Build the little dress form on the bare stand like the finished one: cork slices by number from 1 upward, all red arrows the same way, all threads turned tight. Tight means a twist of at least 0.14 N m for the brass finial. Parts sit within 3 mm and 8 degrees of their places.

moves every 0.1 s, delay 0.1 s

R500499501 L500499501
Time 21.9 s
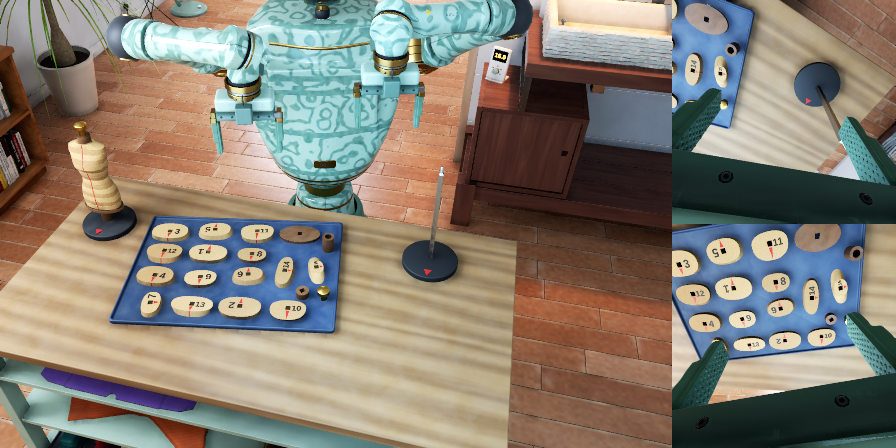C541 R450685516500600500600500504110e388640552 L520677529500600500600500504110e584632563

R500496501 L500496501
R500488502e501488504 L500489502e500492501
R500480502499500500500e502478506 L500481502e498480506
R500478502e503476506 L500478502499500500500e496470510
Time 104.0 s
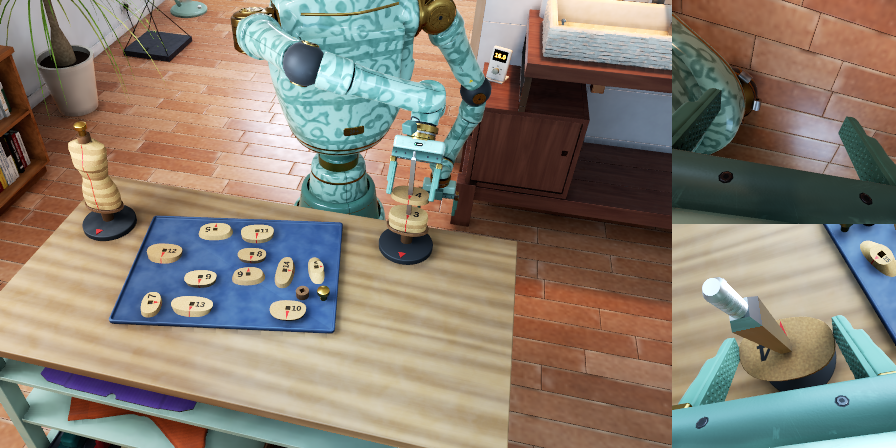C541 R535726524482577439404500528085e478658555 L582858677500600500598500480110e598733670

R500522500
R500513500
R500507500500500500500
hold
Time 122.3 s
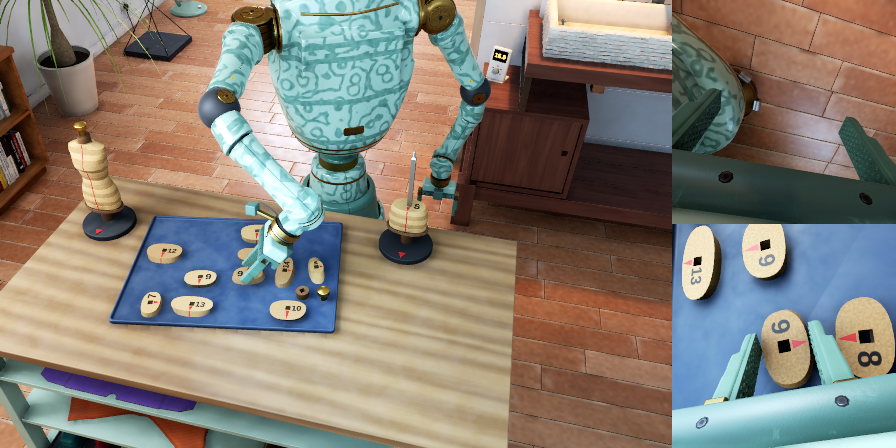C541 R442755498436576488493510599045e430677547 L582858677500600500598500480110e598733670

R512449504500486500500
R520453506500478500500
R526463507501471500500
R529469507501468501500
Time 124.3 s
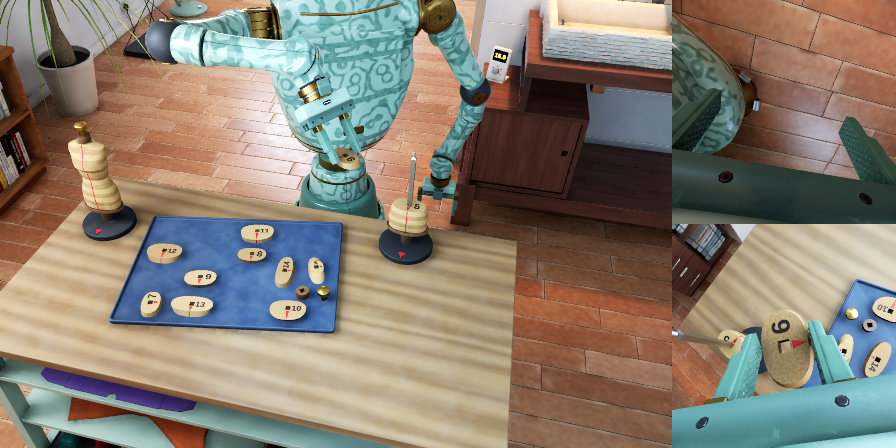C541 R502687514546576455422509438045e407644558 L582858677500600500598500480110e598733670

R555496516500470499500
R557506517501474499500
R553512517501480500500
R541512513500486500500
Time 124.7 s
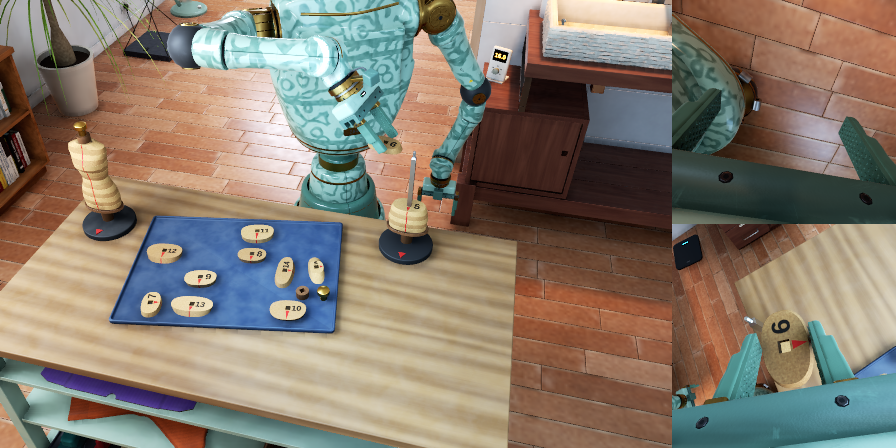C541 R527685522562577482461510408045e426646550 L582858677500600500598500480110e598733670

R528509509500491499500
R514504505500496499500
hold
hold
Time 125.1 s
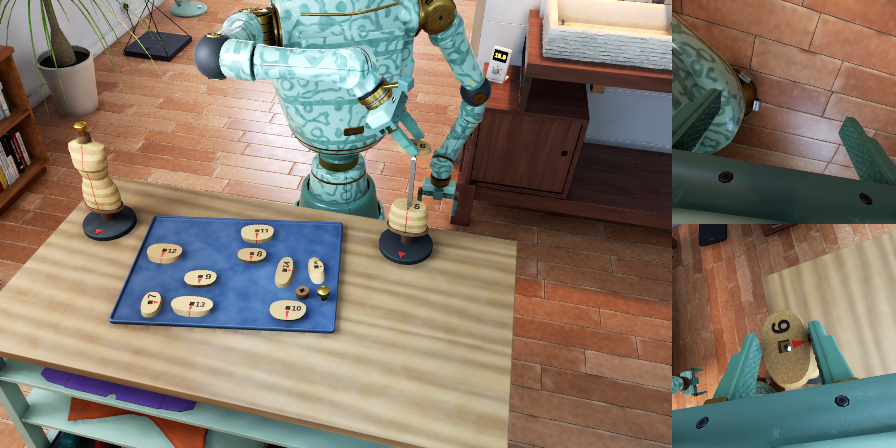C541 R538688525564576489472510405045e432648548 L582858677500600500598500480110e598733670

hold
hold
hold
R500502501
R501504501
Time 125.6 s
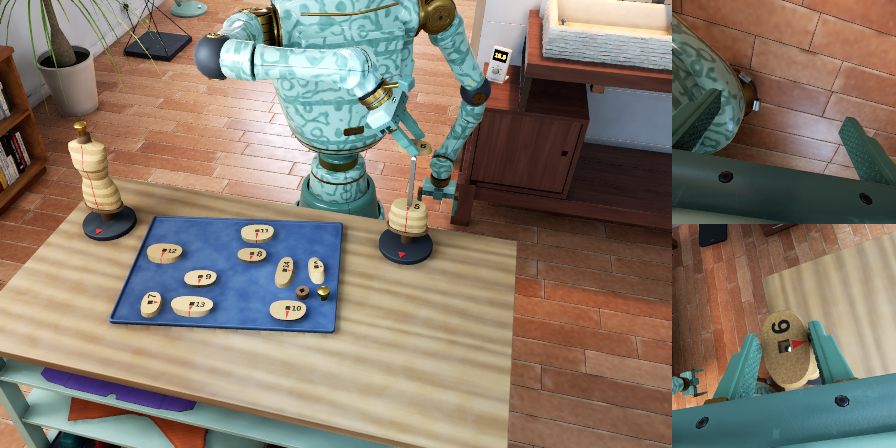C541 R538689525564576489472510405045e432648548 L582858677500600500598500480110e598733670

R501508501
R500512500
R500515500
R500517500
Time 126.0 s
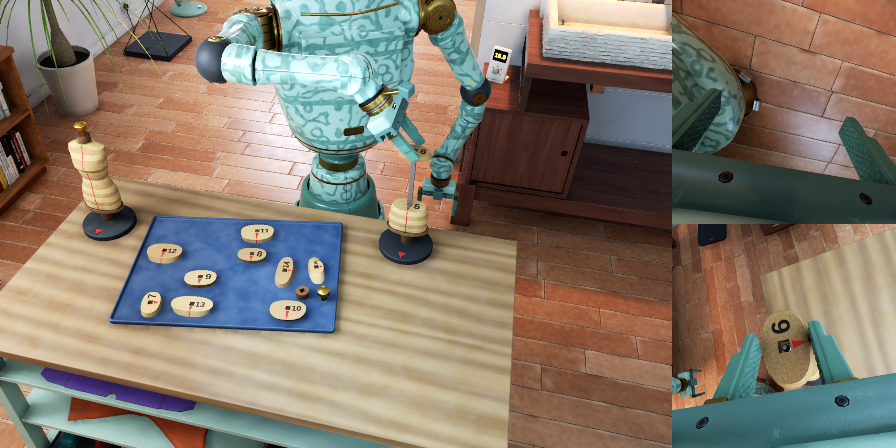C541 R538694525564576489472510405045e432651548 L582858677500600500598500480110e598733670

R500524501
R499534500
R500544499
R500549500e504523497
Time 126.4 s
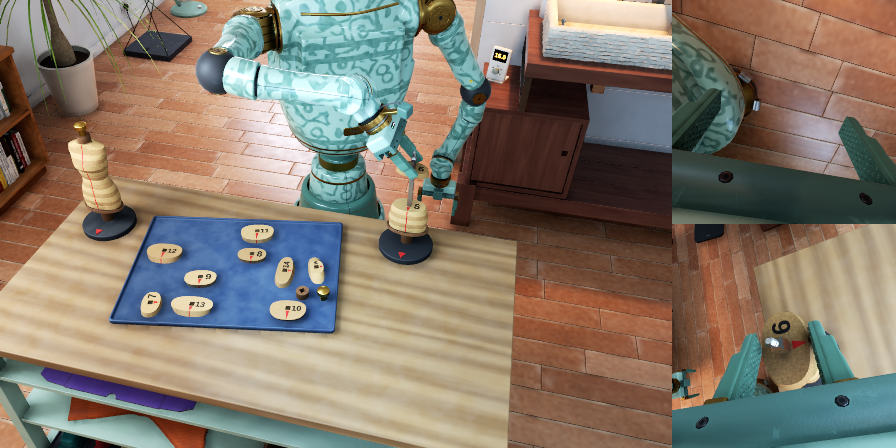C541 R538708525564576489472510405045e432658546 L582858677500600500598500480110e598733670

R499545500e503520498
R499536500
R500524500500500500500
R500514500
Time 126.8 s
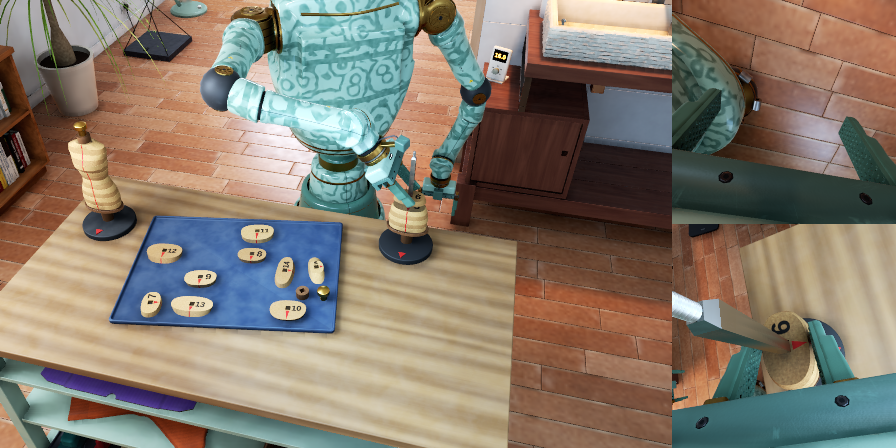C541 R538724525564576489472510405045e433665546 L582858677500600500598500480110e598733670

R499507500
hold
hold
R500499500500500500511
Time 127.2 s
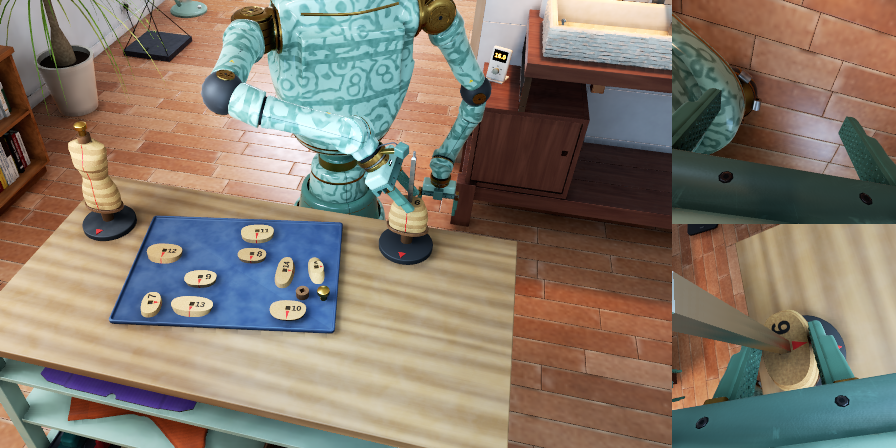C541 R538727525564576489472510405045e434667546 L582858677500600500598500480110e598733670

hold
hold
hold
R498498501
R490492503
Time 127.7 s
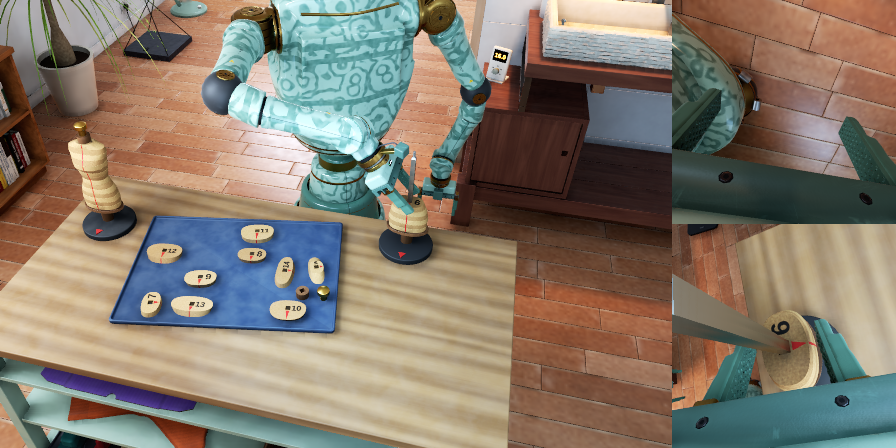C541 R538727525564576489472510405056e434667546 L582858677500600500598500480110e598733670

R480485505
R464482502500503500500
R450484497499507500500
R442494488499512501500
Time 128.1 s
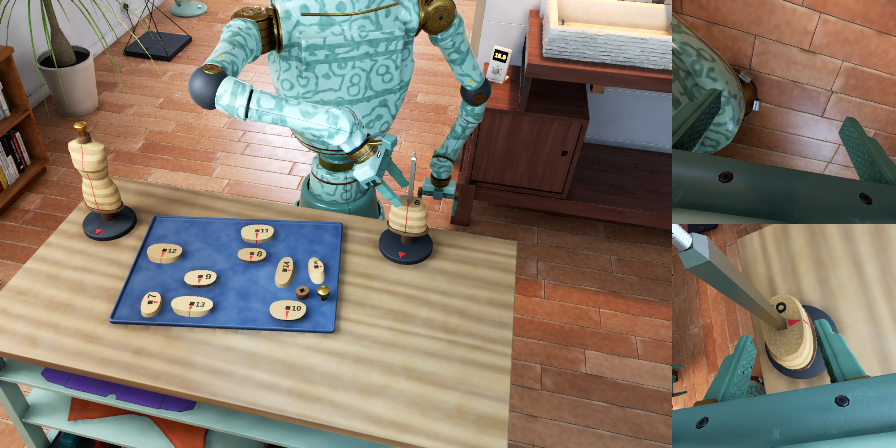C541 R529721526564576488470510405056e424664547 L582858677500600500598500480110e598733670

R439506479499515501500e453499519
R438511474499517501500e457502521
R437511473499518501500e460505523
R437512474499517501500e463505524
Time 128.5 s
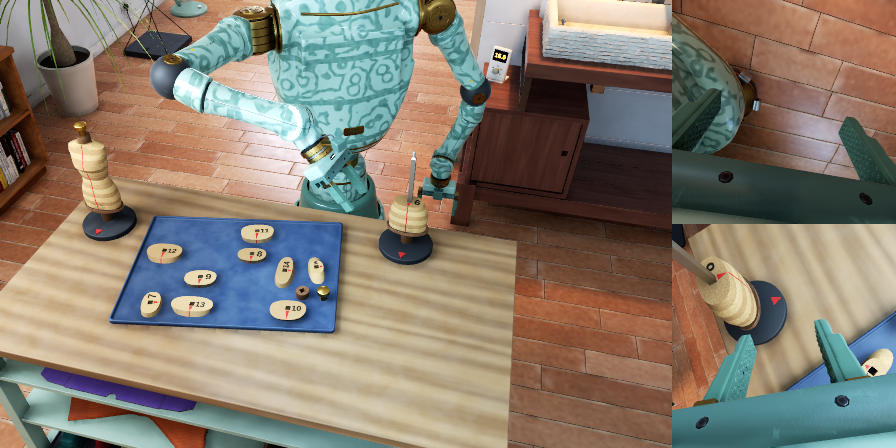C541 R502721518559576473450507413056e403663556 L582858677500600500598500480110e598733670

R438511474499517501497
R438511474499518501500
R438511474499518501500
R437510474499518502500
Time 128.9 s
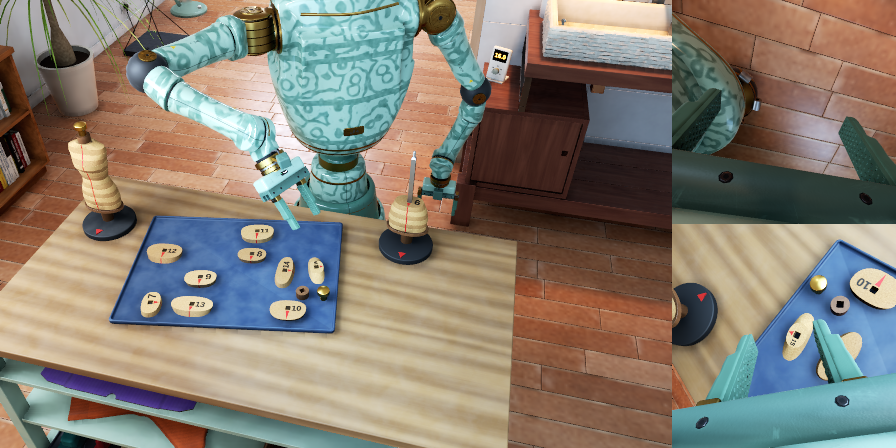C541 R475727507549576457429506430053e388666567 L582858677500600500598500480110e598733670

R437510474499517502500
R437511474499517501500e487501516
R438511474499518501500
R438510474499518502500
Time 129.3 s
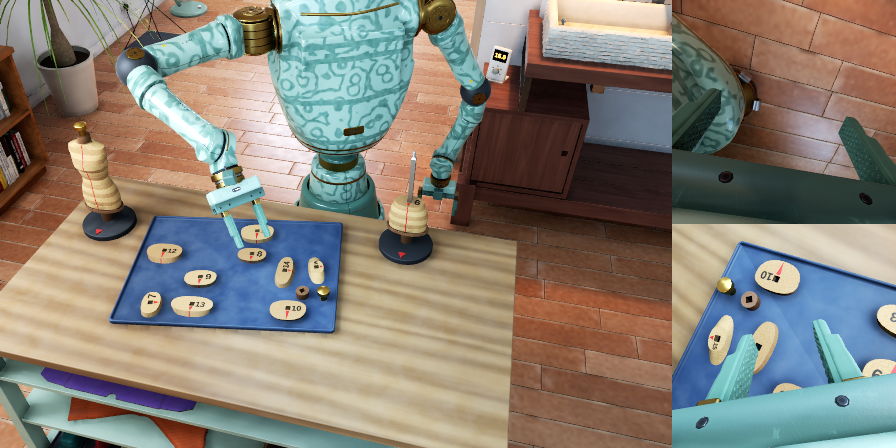C541 R443732494532576444412503454053e379668577 L582858677500600500598500480110e598732670

R437511474500518502500
R438512474500517502500
R439515475499517502500
R444520477499515501500e506504492
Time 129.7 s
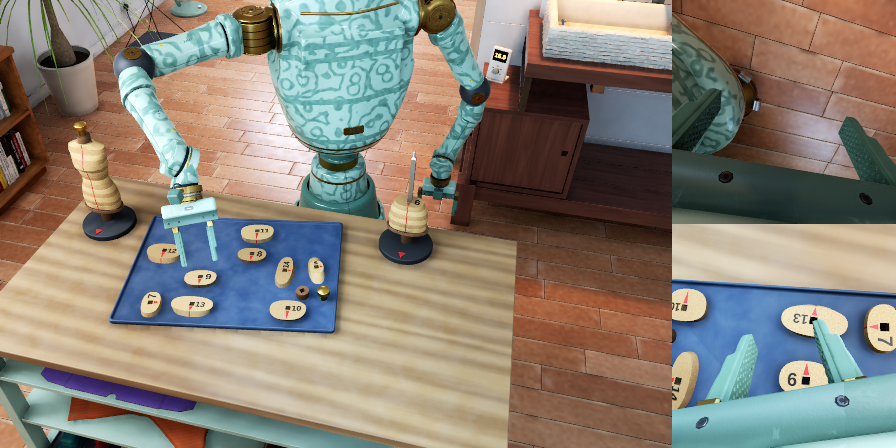C541 R418737484517577438403501475053e378669578 L582858677500600500598500480110e598733670

R452523479500512500500
R464518484500509501500
R477513490499506501500
R489506495
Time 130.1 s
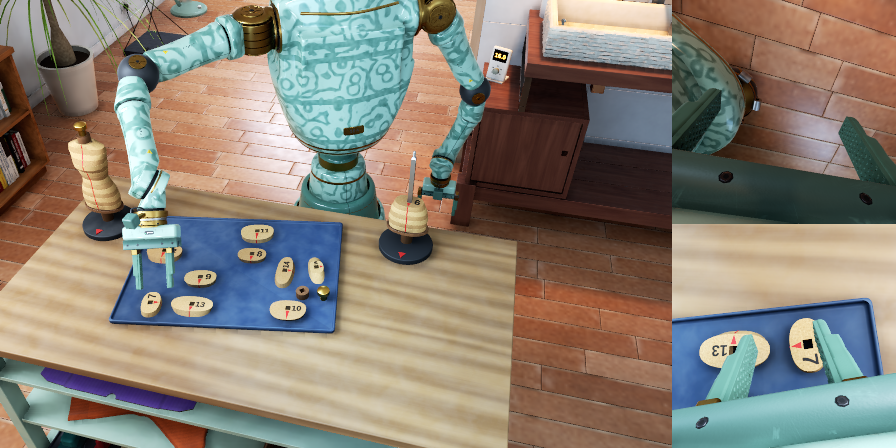C541 R396746475503577436400500495053e382673574 L582858677500600500598500480110e598732670

R497502498500501500500
hold
hold
R500507501
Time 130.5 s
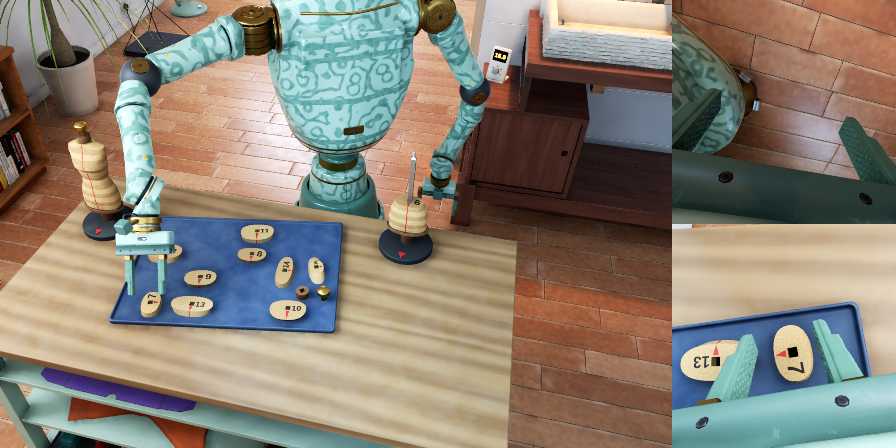C541 R394748474502577436400500497053e382673573 L582858677500600500598500480110e598732670

R500514502
R499517502
R500516501
R500514501
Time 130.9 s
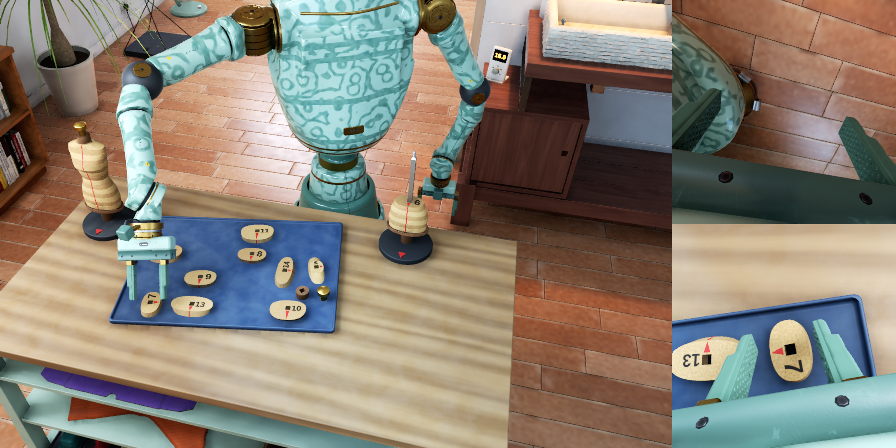C541 R394753475502577436400500497053e383675573 L582858677500600500598500480110e598732670

R500512501
R500507500
hold
hold
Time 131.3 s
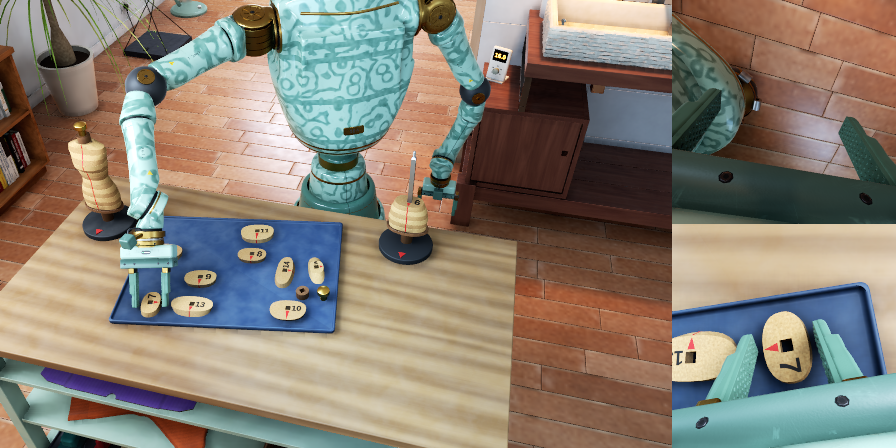C541 R394758475502577436400500497053e385678571 L582858677500600500598500480110e598732670

R500500501500500500482
hold
hold
hold
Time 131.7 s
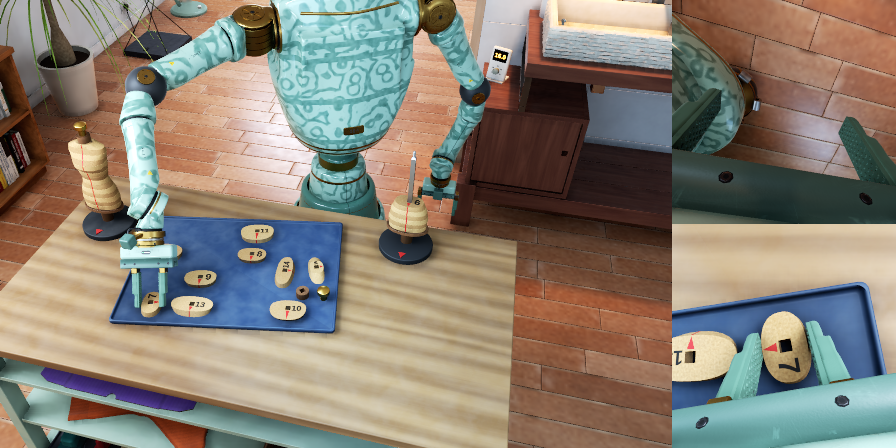C541 R394758475502576436400500497041e385678571 L582858677500600500598500480110e598732670

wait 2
R501487501
R504476504500502500500
R514474512501507500500
R525476519501513500500
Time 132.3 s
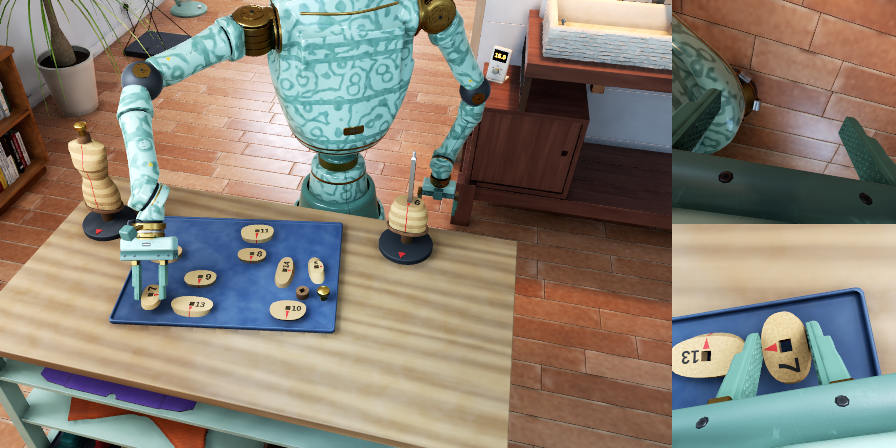C541 R397750477499577436400500501041e381674574 L582858677500600500598500480110e598732670

R532475524500517500500
R539474530500521500500
R544473535500523500500e506489491
R546473536500524500500
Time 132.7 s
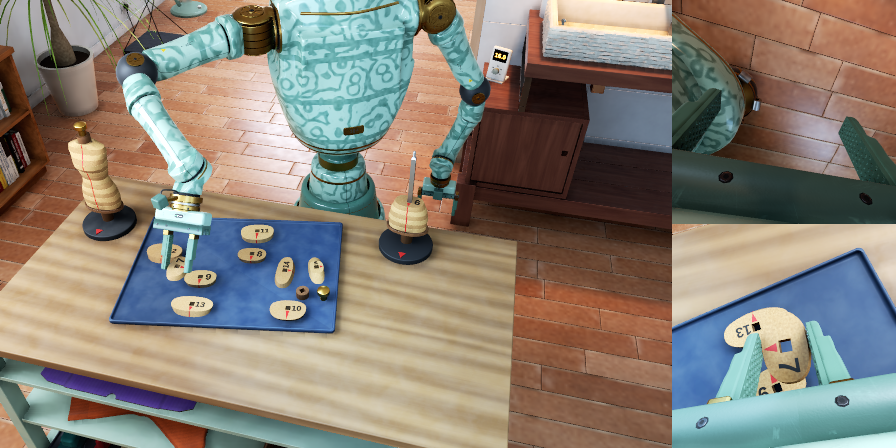C541 R413739490480576439405501531041e380670575 L582858677500600500598500480110e598733670

R547473536501524500500e524484473
R547473537501524501500e533477467
R546473538501525501500e541473465
R547473538502525500500e549468466
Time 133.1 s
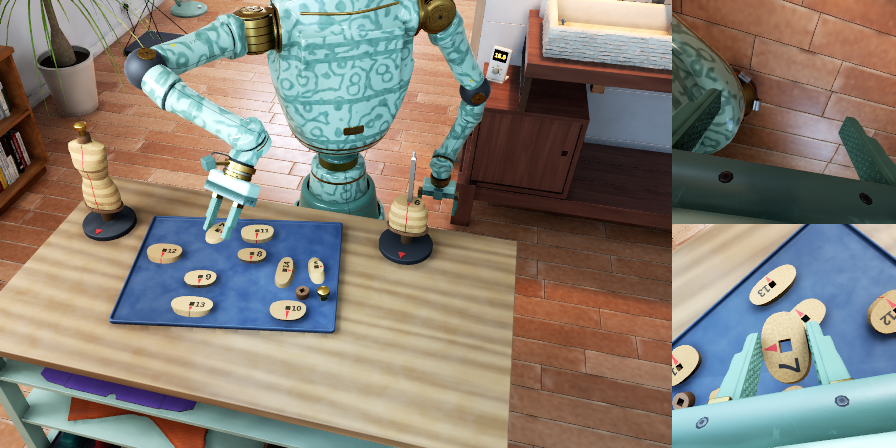C541 R431728504462576447419501559041e389664566 L582858677500600500598500480110e598732670

R547473537502525500500e557466469
R547472538501525501500e559468474
R548472539501525501500e561467483
R548472539501525500500e559472489
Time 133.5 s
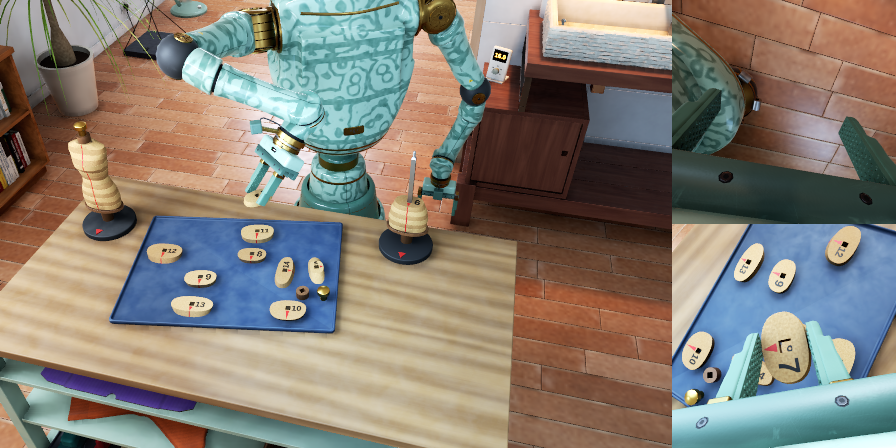C541 R454715522444576468451501587041e418647552 L582858677500600500598500480110e598733670

R548472539501525500500e556476495
R549472539501525500500e554480499
R549471540501525500500e552483503
R550472540501525500500e549484507
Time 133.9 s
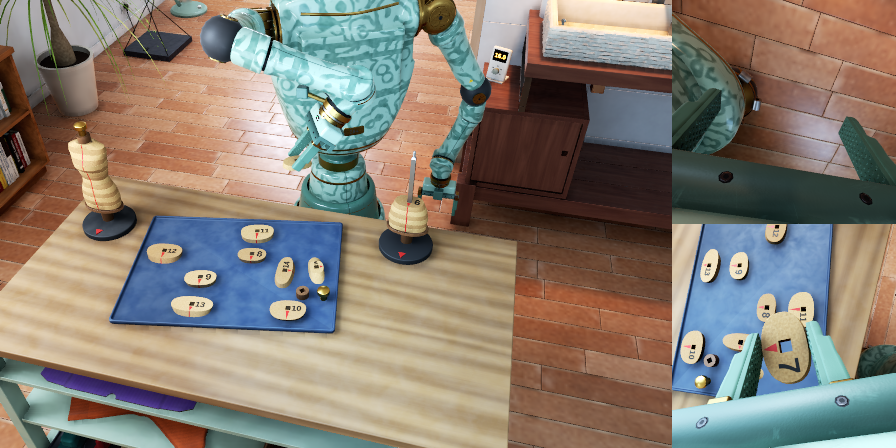C541 R475702539436576490486501599041e442637551 L582858677500600500598500480110e598733670

R549473539501525500500e546482512
R547474537501523499500e543481516
R540477532501520499500e534484516
R529483524501515500500e525491512
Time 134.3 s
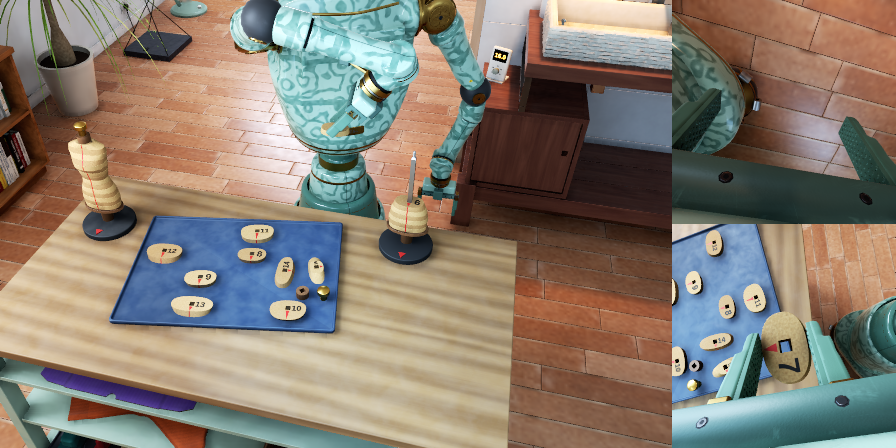C541 R493692552436577510517501599041e457631555 L582858677500600500598500480110e598733670

R518490515501509500500e514496507
R508496506501504499500
hold
hold
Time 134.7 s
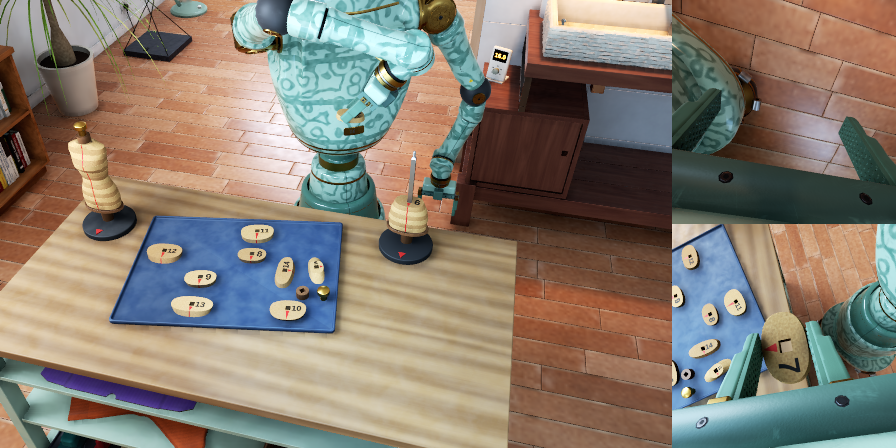C541 R500688557438577518528500596041e464629559 L582858677500600500598500480110e598733670

hold
B501501500
B504503500
B509506500
B515509500
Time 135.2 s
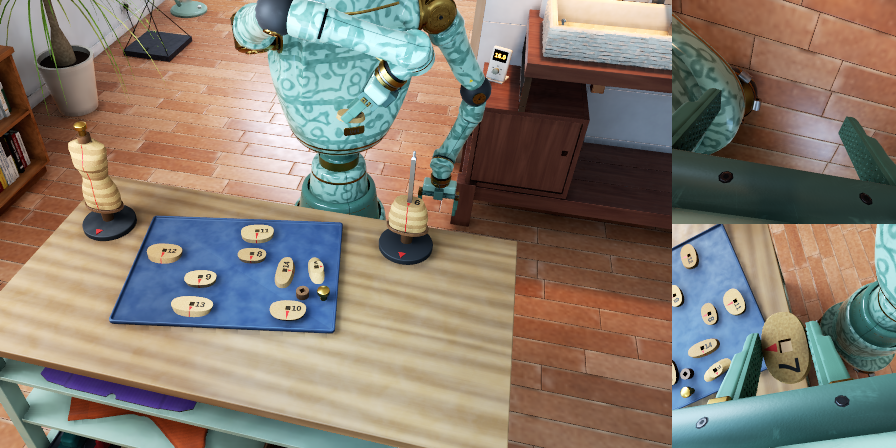C541 R500688557439577518528500596041e465629558 L583858677500600500598500480110e599733670

B519511500
B523514500
B526516501
B528518501
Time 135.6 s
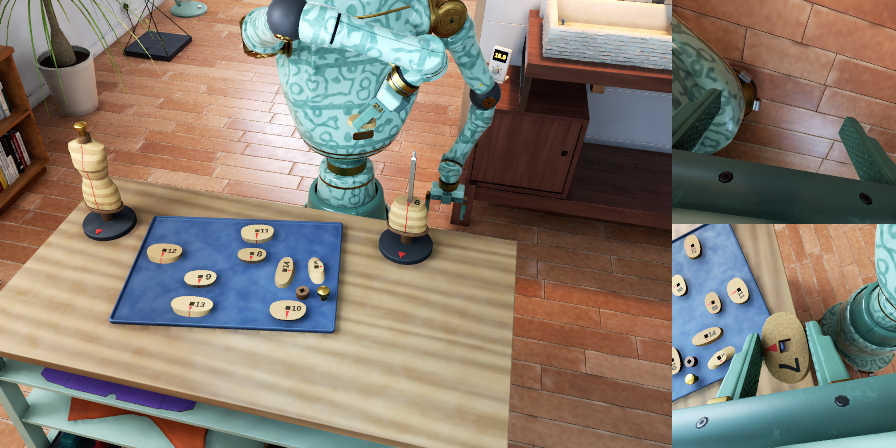C541 R507688551439577518528500596041e472629552 L590858670500600500598500480110e606733663

B529519500
B530519500
B530518500
B529518500
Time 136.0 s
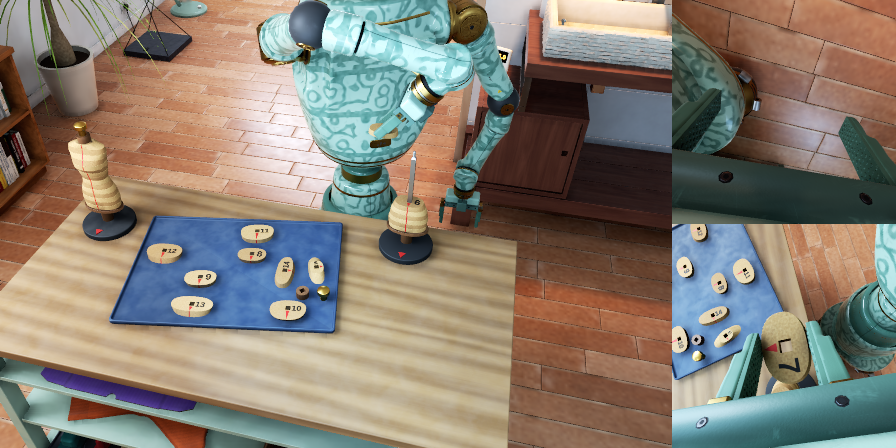C541 R519688540438577518528500596041e483629542 L601858660500600500598500480110e617733654

B527517500
B524515501
B520512501
B516510500
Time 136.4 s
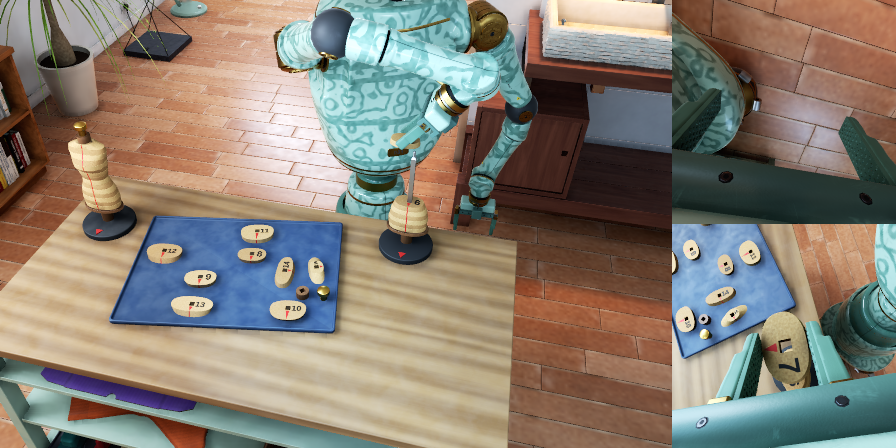C541 R530689531438577518528500596041e494629532 L612858651500600500598500480110e628733644

B511507500
B506504500
hold
hold
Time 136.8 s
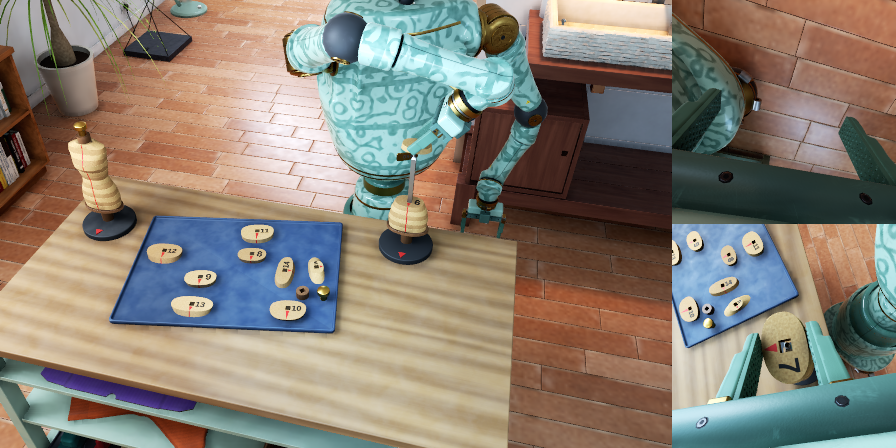C541 R535689527438577518528500596041e499629528 L617858647500600500598500480110e632733640

hold
hold
hold
R499502500
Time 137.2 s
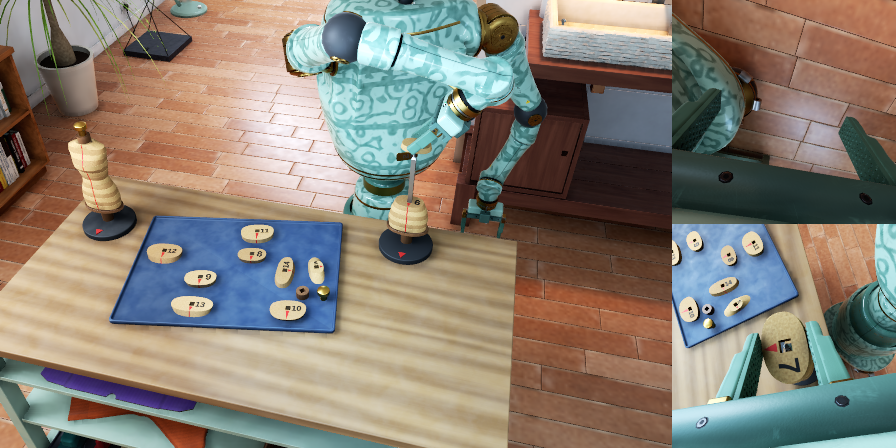C541 R534688527438577518528500596041e499629528 L616858647500600500598500480110e632733640

R498506500
R498510500
R499512500
R500513500
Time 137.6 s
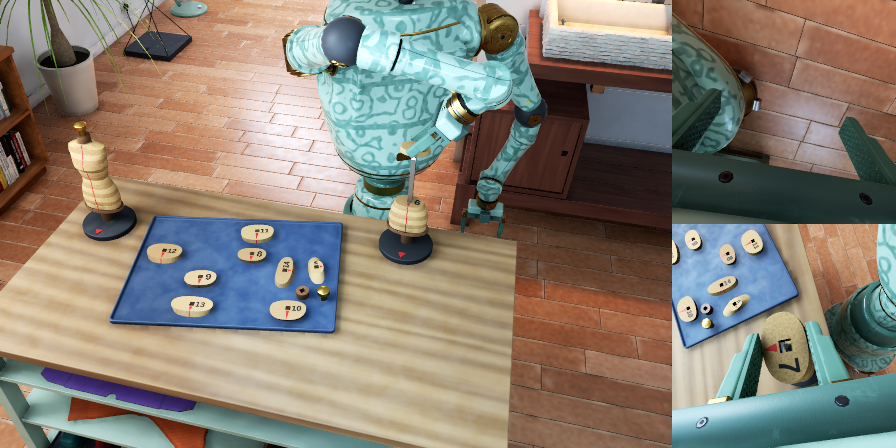C541 R534691527438577518528500596041e498631527 L616858647500600500598500480110e632733640

R500515500
R500522500
R500530500
R500540500
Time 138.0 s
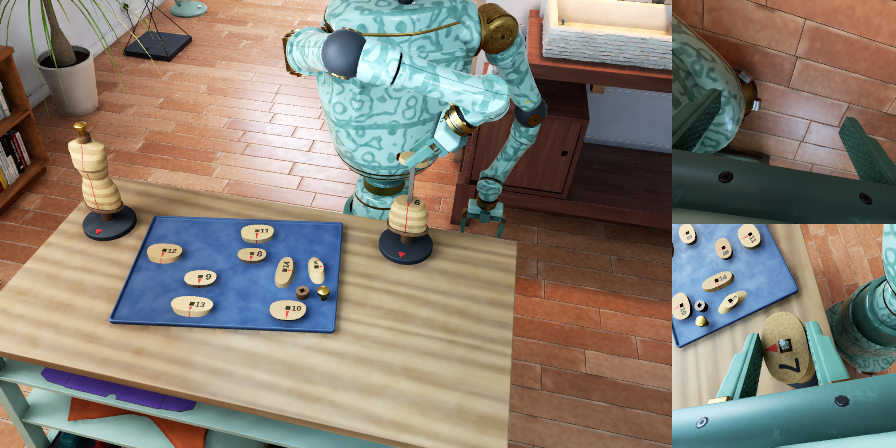C541 R534701527438577518528500596041e499639523 L616858647500600500598500480110e632733640

R500545500
R500541500499500499500
R500533500
R500523500
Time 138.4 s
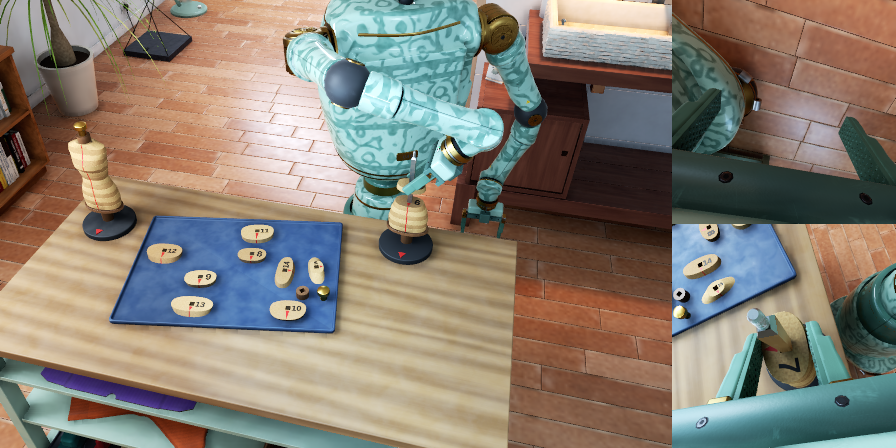C541 R534719527438577518528500596041e500652520 L616858647500600500598500480110e632733640

R500514500
R500506500
hold
hold
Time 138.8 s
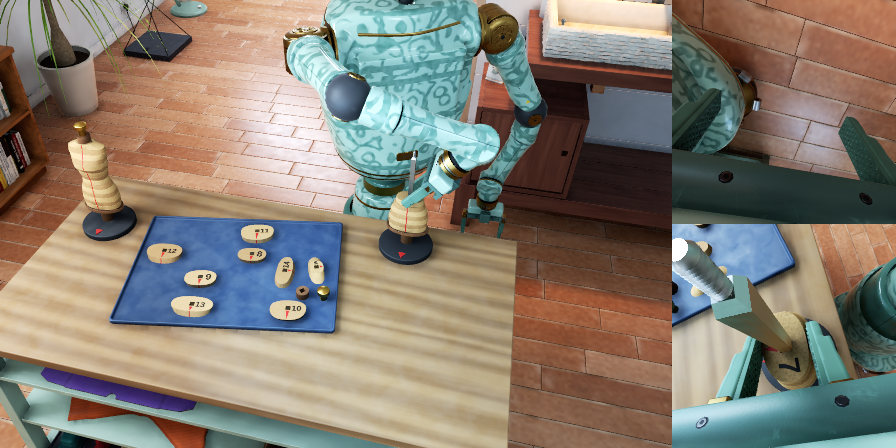C541 R534724527439577518528500596041e500655519 L616858647500600500598500480110e632733640

R500499500500500500512
hold
hold
hold
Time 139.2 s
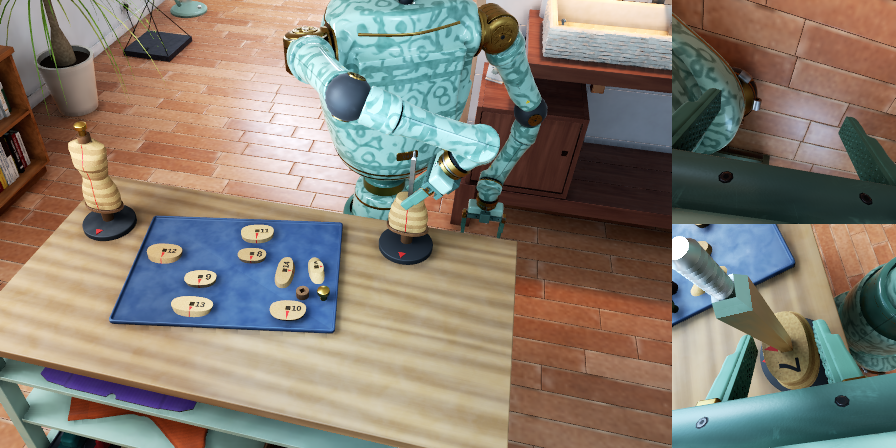C541 R534724527439577518528500596053e500655519 L616858647500600500598500480110e632733640

R502499500
R510493498
R520486494
R532478491500499500500
R538470489500495500500
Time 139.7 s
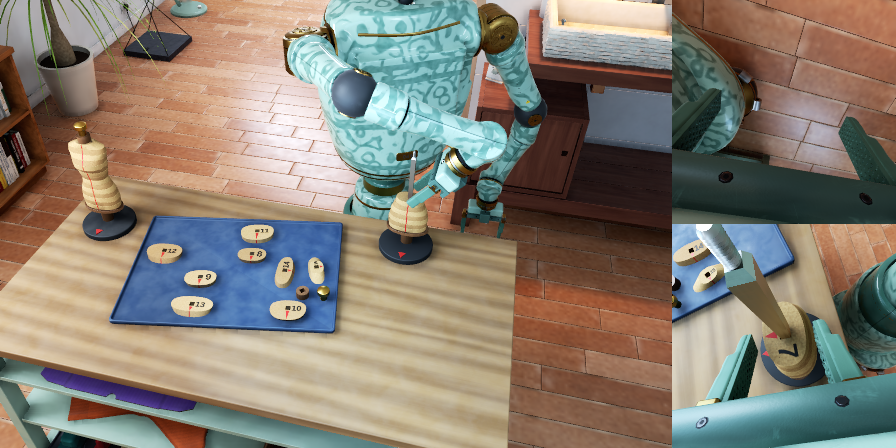C541 R540720525439577518528500596053e509651523 L616858647500600500598500480110e632733640

R528467490500485500500
R513468492500474500500
R501470494500469500500
R496473496500469500500
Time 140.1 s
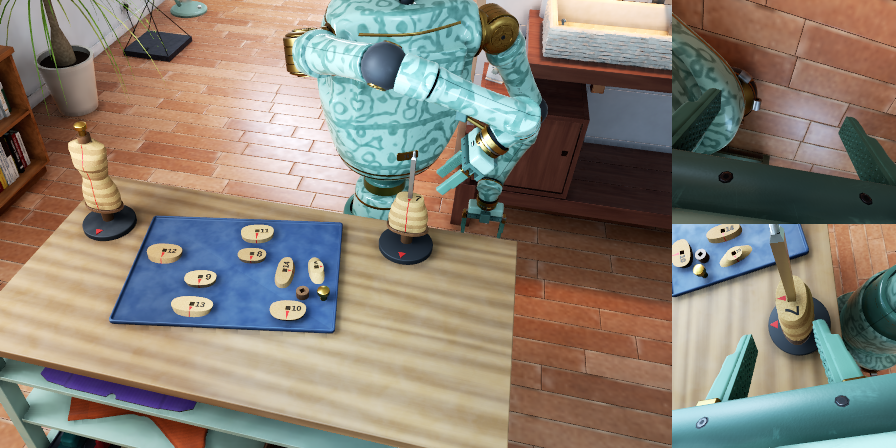C541 R550706520436577500500500600053e517639532 L617858647500600500598500480110e632733640

R495475496500469500500
R495475496500469500500
R495474496499469500500
R495474496499469500500
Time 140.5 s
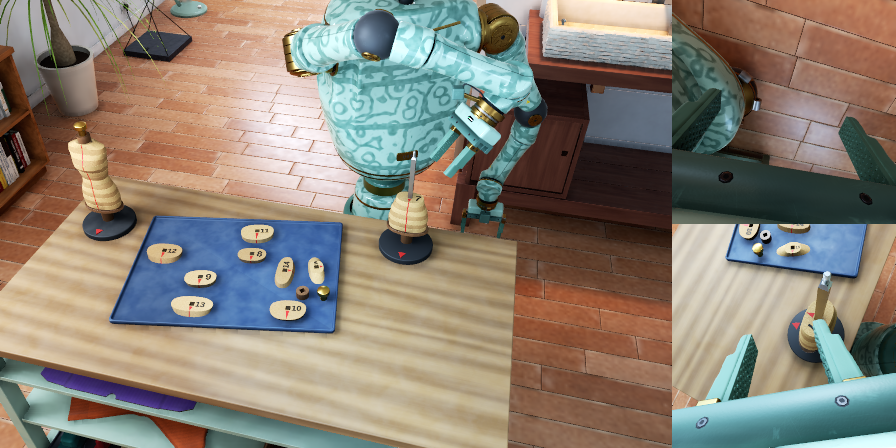C541 R549696519442577474459500591053e513629535 L616858647500600500598500480110e632733640

R495475497500469500500
R496477496500469501500
R495479495500470501500e467485499
R493481494500470500500
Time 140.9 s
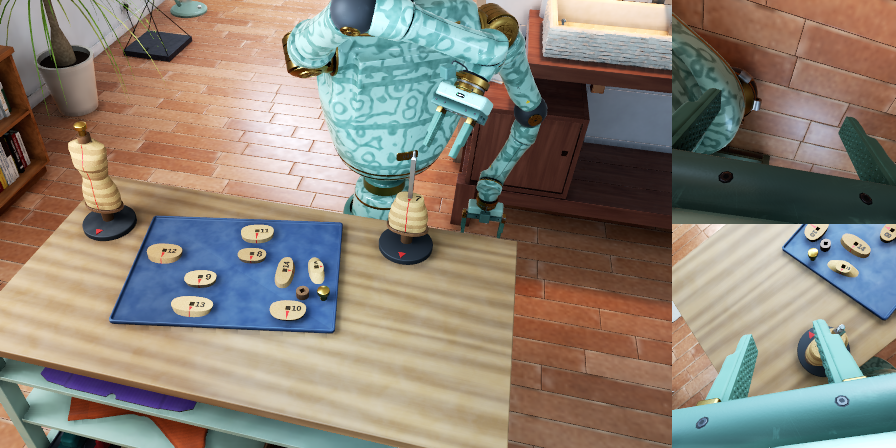C541 R547685517461577449421500561053e501618537 L616858647500600500598500480110e632733640

R491486491500469500500
R489491488500469500500
R487498484500470500500
R483507480500470500500
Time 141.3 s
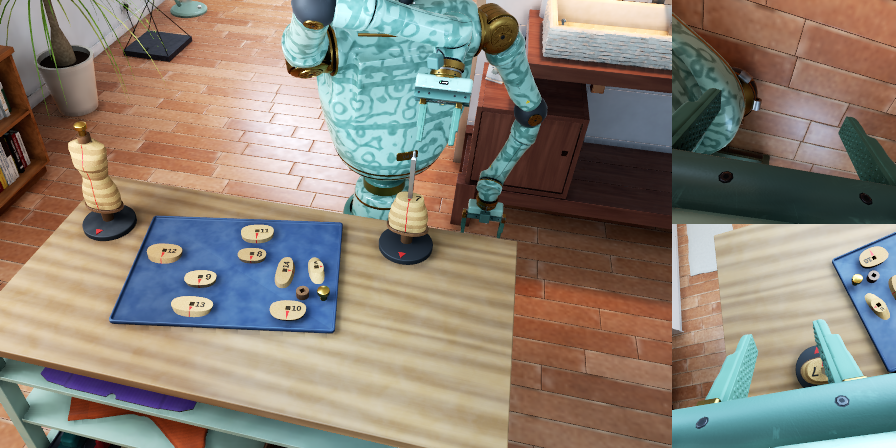C541 R543679513489577437402500518053e482615535 L616858647500600500598500480110e632733640

R477521475501470500500
R472532471500471500500
R468538472500471500500
R465541477500472500500
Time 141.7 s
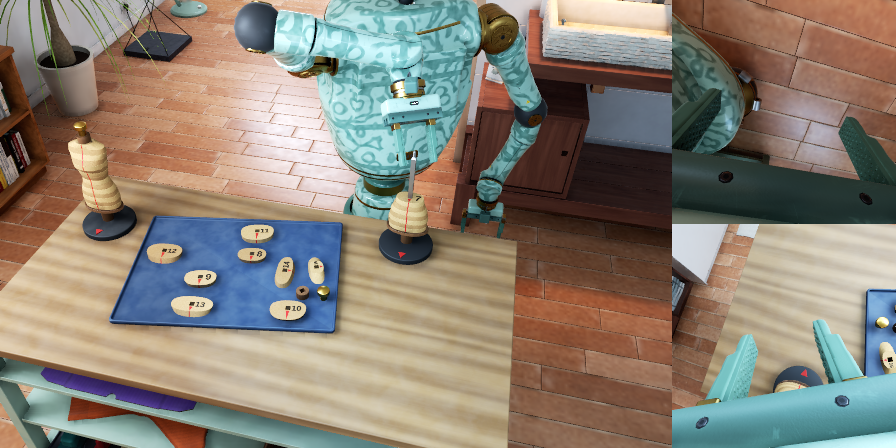C541 R532689501521577440406500466053e446633529 L616858647500600500598500480110e632733640

R462542481500472500500
R461542484500471499500e442544528
R460542485500471499500e453538531
R460541487500472500500e464536528
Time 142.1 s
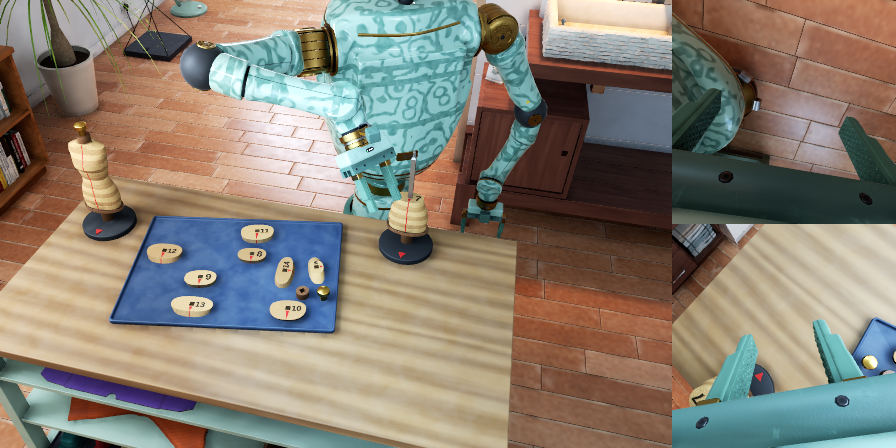C541 R517706493543577453425500433053e425648537 L616858647500600500598500480110e632733640

R462538488500474500500
R465534489499475500500
R467533490499476500500
R466534491499476500500e498519502
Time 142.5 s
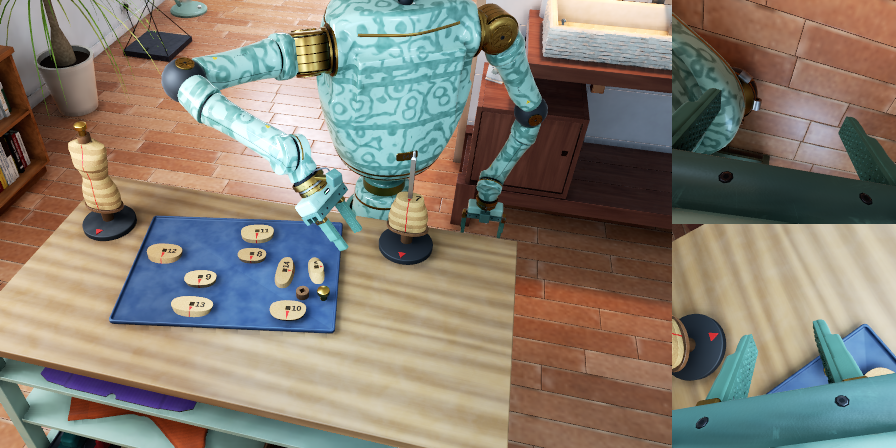C541 R500724488558577473457500410053e414661546 L616858647500600500598500480110e633733640

R465534492499475500500e502521497
R463536493500475499500e509517489
R466534493500476499500
R474525494499481500500
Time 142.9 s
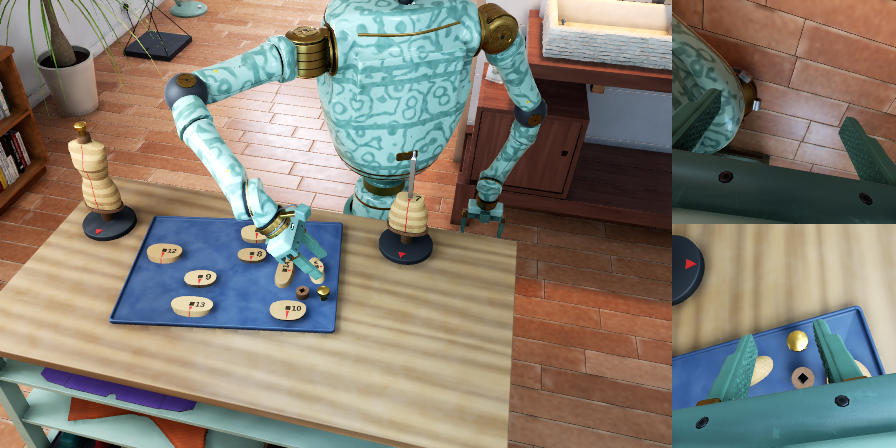C541 R484740484564577496493501400053e415669544 L616858647500600500598500480110e632733640

R483517496498487500500
R491508498
hold
R500499500500500501500
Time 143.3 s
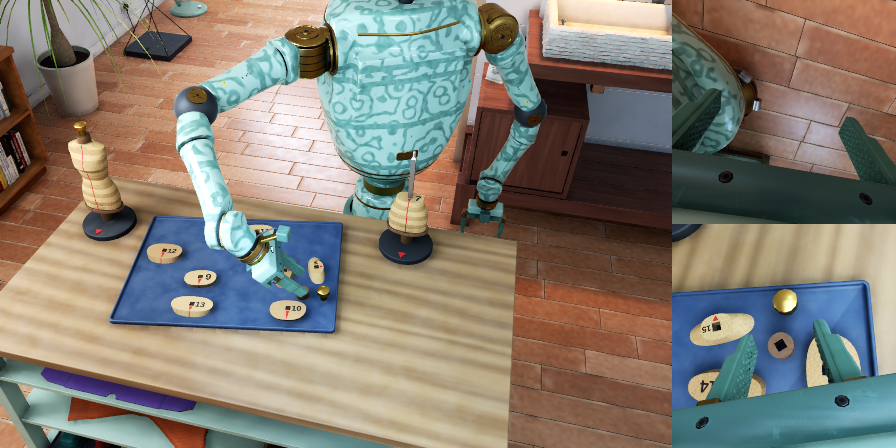C541 R475748483564576508513500401053e420673539 L616858647500600500598500480110e632732640

hold
hold
B498500498
B489499487
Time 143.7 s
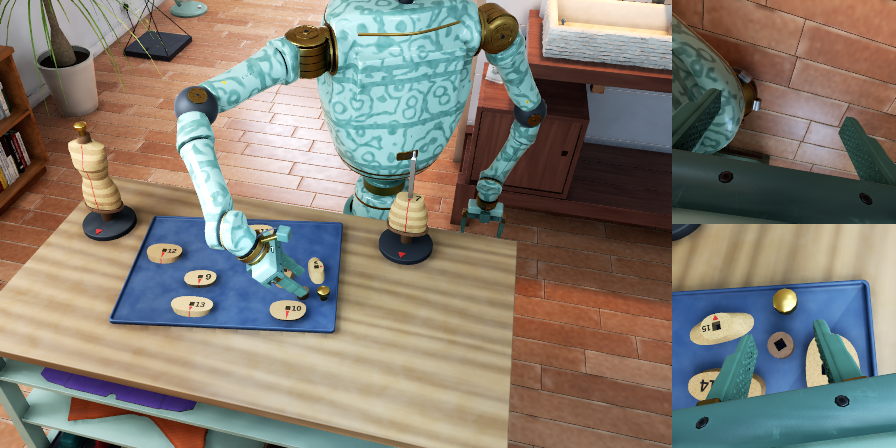C541 R475748483564577509513500401053e420673540 L616858647500600500598500480110e632732640

B475499470
B463498456
B458498450
B461498455
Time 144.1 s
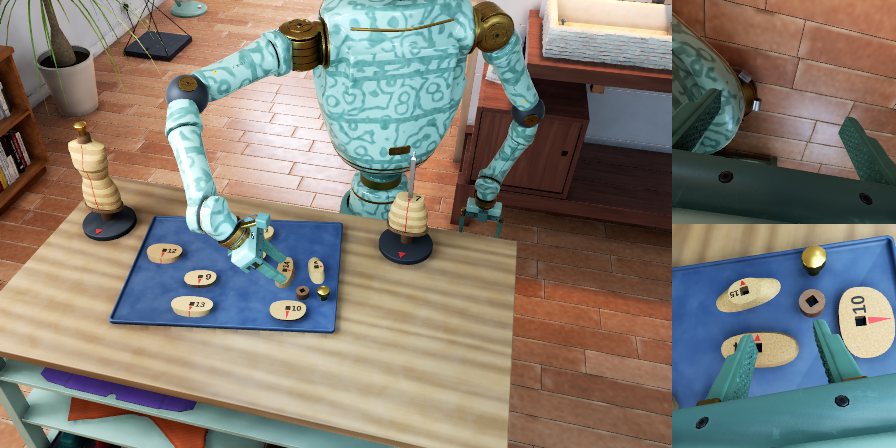C541 R457748501564577502503500400053e406673567 L614858650500600500595500470110e629732642

B473499469
B489500487
hold
hold
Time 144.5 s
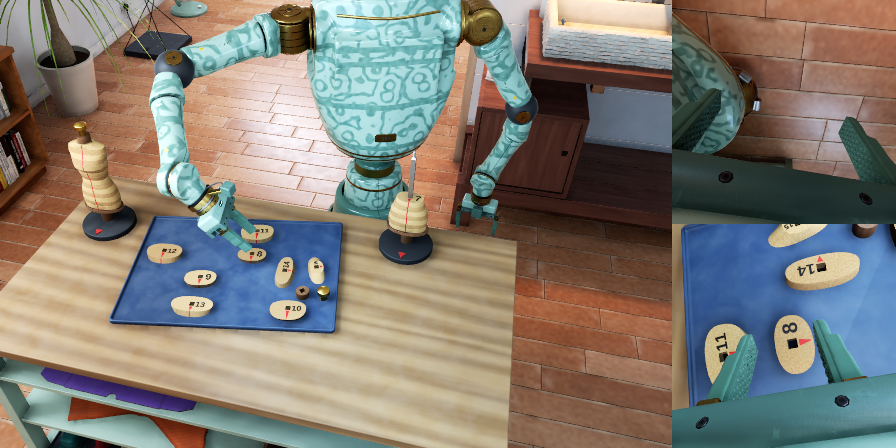C541 R445747516564576497495500400053e400673581 L613858652500600500593500463110e627732643

hold
hold
hold
hold
